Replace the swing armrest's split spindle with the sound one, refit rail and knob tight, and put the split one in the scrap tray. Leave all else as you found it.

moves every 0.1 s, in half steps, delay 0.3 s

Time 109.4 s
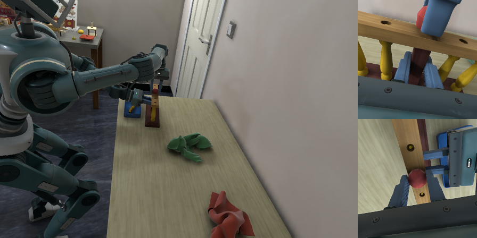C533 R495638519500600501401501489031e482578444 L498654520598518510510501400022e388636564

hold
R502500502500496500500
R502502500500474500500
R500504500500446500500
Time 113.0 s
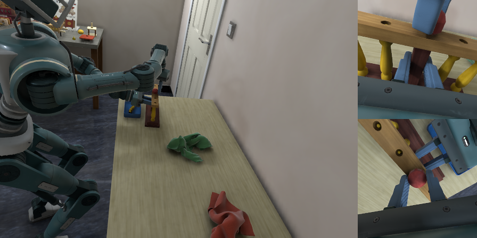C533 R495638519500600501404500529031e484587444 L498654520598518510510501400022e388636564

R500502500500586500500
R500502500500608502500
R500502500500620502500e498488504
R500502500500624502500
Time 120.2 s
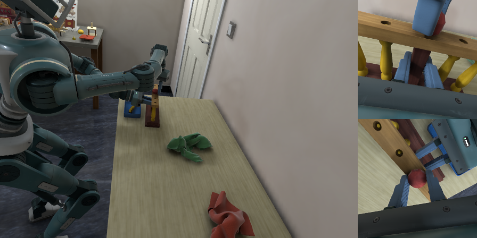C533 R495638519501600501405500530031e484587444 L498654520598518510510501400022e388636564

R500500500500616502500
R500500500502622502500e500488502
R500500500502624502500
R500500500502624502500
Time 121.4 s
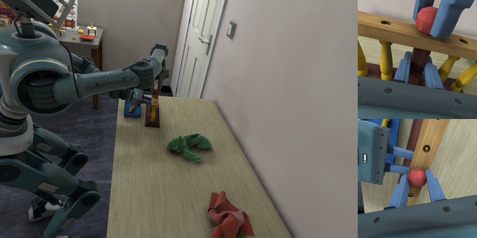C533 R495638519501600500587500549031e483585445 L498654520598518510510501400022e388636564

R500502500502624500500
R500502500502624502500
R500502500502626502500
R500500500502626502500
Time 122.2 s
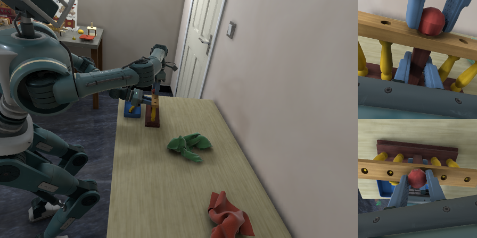C533 R495638519501600500519500402031e483583445 L498654520598518510510501400022e388636564

R500502500504624502500
R500502500502626502500e498484500
R500502500502618500500
R500502500502598500500
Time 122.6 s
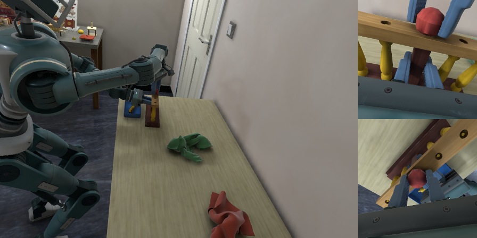C533 R495638519500600500445500416031e482582445 L498654520598518510510501400022e388636564

R500502500502572500500
R500502500500538500500
R500500500500512500500
hold
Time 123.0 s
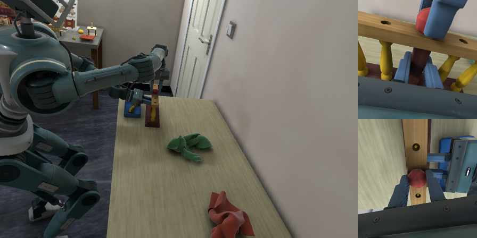C533 R495638519501600501402501478031e482579445 L498654520598518510510501400022e388637564

hold
R500500500500500500512
hold
hold
hold
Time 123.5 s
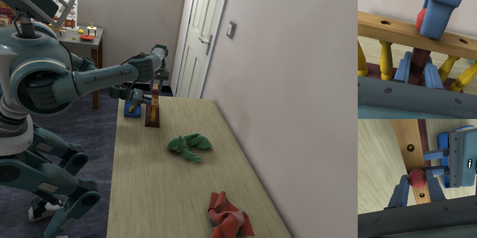C533 R495638519501600501401501488031e482579445 L498654520598518510510501400022e388637564

R502500500500488500500
R502500500500460500500
R500502500500430500500
R500502502500402498500
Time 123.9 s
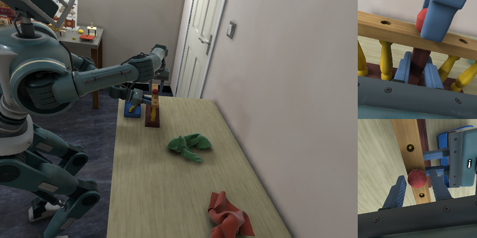C533 R495638519501600501401501488043e482579445 L498654520598518510510501400022e388637564

R500500502500384498500
R500500500500378498500
R500500500498376498500
R500500500498376498500
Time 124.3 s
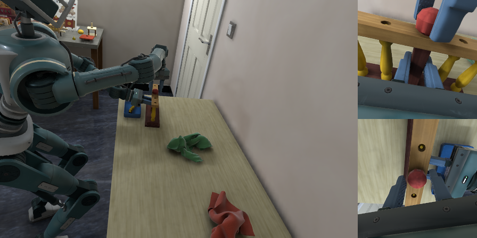C533 R495639519501600501416501446043e482580444 L498654520598518510510501400022e388637564

R500500502500376500500
R502502500500376500500
R502500500500376498500
R500500500500376498500
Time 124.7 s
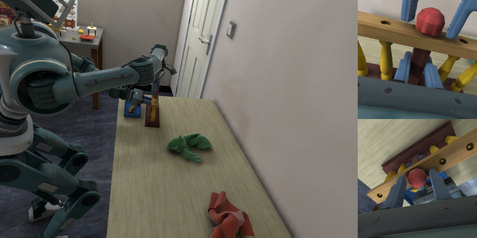C533 R495638519501600501488501401043e483582445 L498654520598518510510501400022e388637564

R500500500500376498500
R500502500500374498500
R500500500498374498500
R500500500498376498500
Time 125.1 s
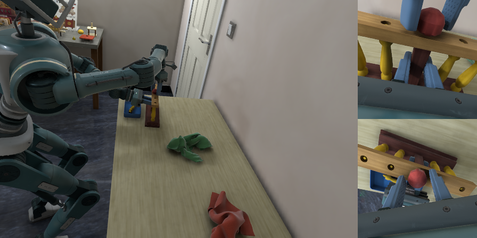C533 R495638519501600501569500428043e483583444 L498654520598518510510501400022e388637564

R500500500500376500500
R500502500500376500500
R502502500500376498500
R500500502500376498500
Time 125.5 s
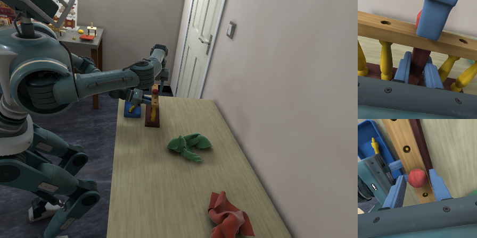C533 R495638519501600501600499509043e483585444 L498654520598518510510501400022e388637564

R500500500498376498500
R500500500498376498500
R500500500500376500500
R500500500500376500500
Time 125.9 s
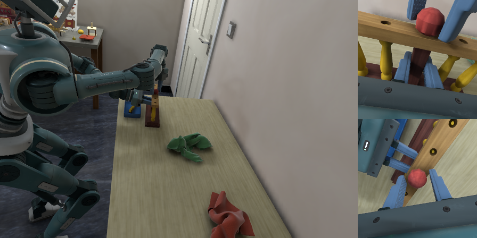C533 R495639519501600501556498583043e483586444 L498654520598518510510501400022e388637564

R502502500498374498500
R500500500498374498500
R500500502500384498500
R500500500500402500500
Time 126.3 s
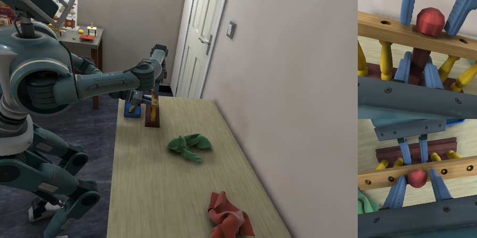C533 R495638519500600501472499596043e484587444 L498654520598518510510501400022e388636564

R502502500500428500460
R500500500500462500460
R500500500500488500460
hold
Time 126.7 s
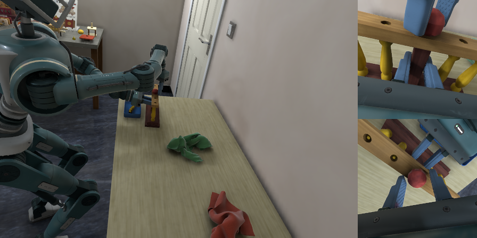C533 R495638519501600501411500545043e484588444 L498654520598518510510501400022e388637564

hold
hold
R500500500500512500500
R500500500500538500500
R500500500500570500500
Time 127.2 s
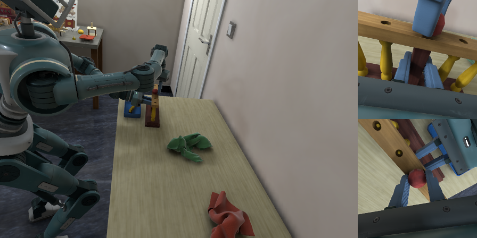C533 R495639519500600501404500529030e484588444 L498654520598518510510501400022e388637564

R500500500500598500500
R500500500500616502500
R500500500500624502500e498488502
R500500500502624502500
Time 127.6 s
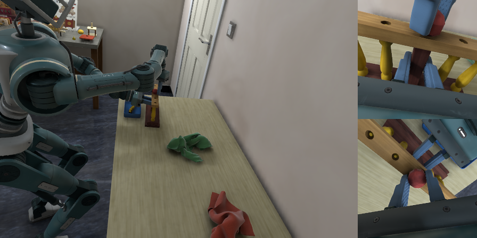C533 R495639519501600501415500553030e484588444 L498654520598518510510501400022e388636564

R500500500502624502500
R500500500502624502500
R500500502502624502500
R500500502504624502500
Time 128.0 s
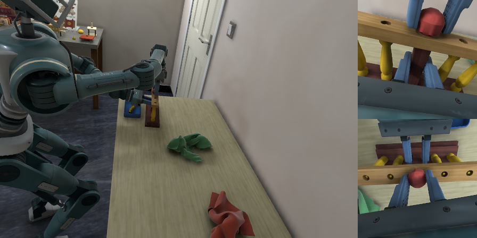C533 R495639519501600500484500599030e483586444 L498654520598518510510501400022e388636564

R500500502504626502500
R500500500504626502500
R500500500502624500500
R500500500502624500500
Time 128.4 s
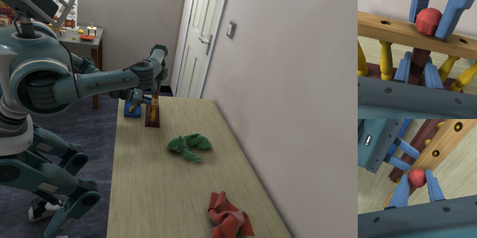C533 R495639519501600500574500567030e483585445 L498654520598518510510501400022e388636564

R500500500502624500500
R500500500500624500500
R500500500500624502500
R500500500500626502500
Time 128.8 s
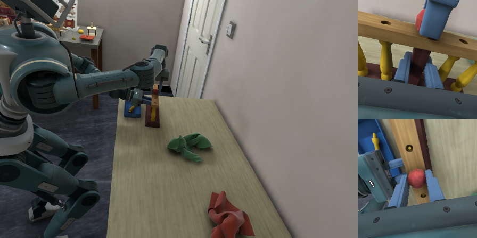C533 R495639519500600501599500485030e483584444 L498654520598518510510501400022e388636564

R500500500502626502500
R500500500502626502500
R500500502500628502500
R502500500500616502500
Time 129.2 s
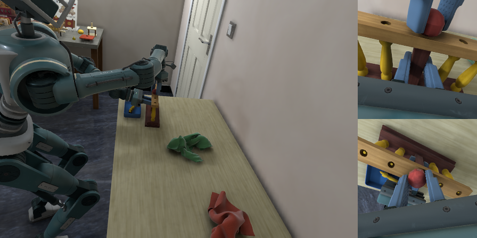C533 R495639519501600501560500420030e483584444 L498654520598518510510501400022e388636564

R500500500500500500500 L500500500500500500500
hold
hold
hold
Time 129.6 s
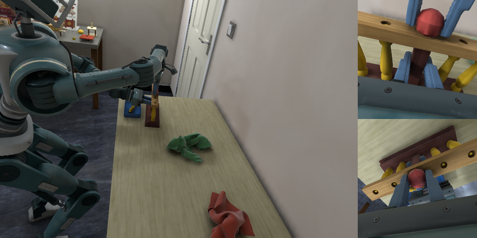C533 R495639519501600501480501402030e483583444 L498654520598518509509501400022e388636564

hold
R500500500500496500516 L500500500500502500516
hold
hold
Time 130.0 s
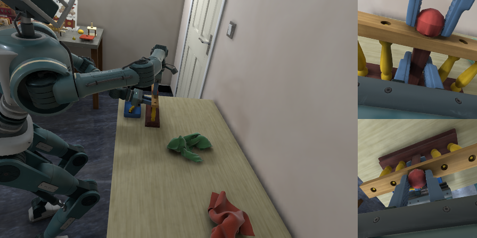C533 R495639519500600501497501400030e483583444 L498654520598518510510501401022e388637564

hold
R500500500500500500534
R500496500 L496500500
R500488500 L488500498
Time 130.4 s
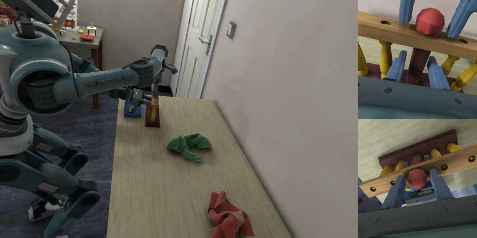C533 R495639519500600501498501400046e483583444 L498654520598519509509501400038e388636564

R500474500 L474500497
R500460500 L460496495
R500444500 L444490494
R500432500 L430484492500500500531
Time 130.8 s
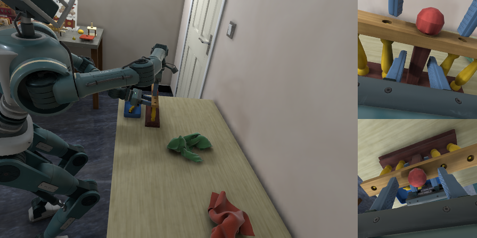C533 R495636519500600501498501400080e483582444 L496654520598519509509501400038e386637565

R500432500 L430476492
R500440500 L436472494
R500456500 L452474495
R500472500 L468480497
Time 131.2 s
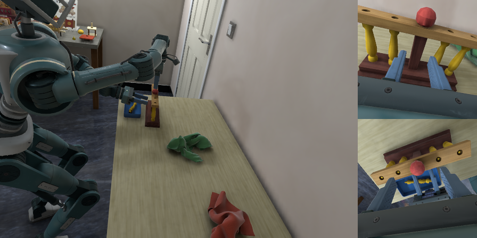C533 R495623519500600501498501400080e481576445 L483650519598519509509501400049e378636569

R500484500 L484488498
hold
hold
hold
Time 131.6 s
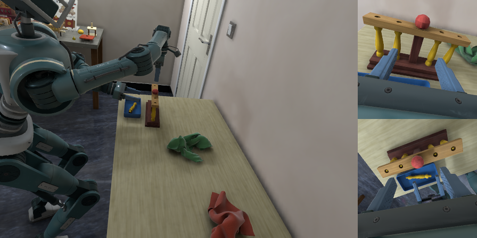C533 R495617519500600501498501400080e480573446 L475646518598519509509501400069e374635571

hold
hold
hold
hold
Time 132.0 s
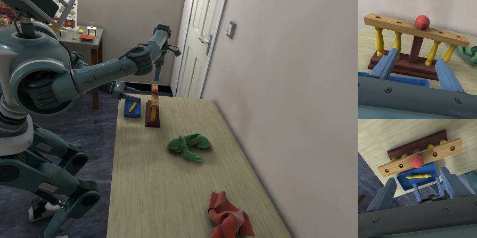C533 R495616519500600501498501400080e479573446 L475646518598519509509501400069e373635571

hold
hold
hold
hold
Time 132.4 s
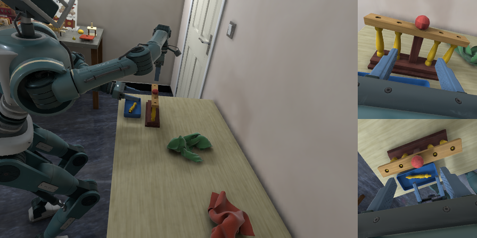C533 R495616519500600501498501400080e479573446 L475646518598518509509501400069e374635571

done
